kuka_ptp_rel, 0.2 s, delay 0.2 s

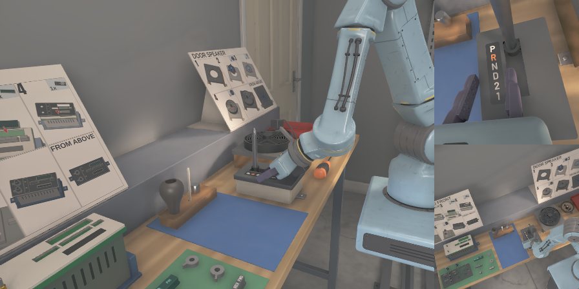R joints -43 22 13 142 -126 58 -38, 396 254 62, 80 -1 -60, -1 -100 0, 41. Torso joints 501. Base. Camera 119 919 379, 52 -80 -31, -85 -52 -7

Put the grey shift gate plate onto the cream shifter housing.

PTP_REL {A1 -0.11, A2 -0.21, A3 0.07, A4 -0.07, A5 0.42, A6 -0.05, A7 -0.32}
GRIP(32.7)
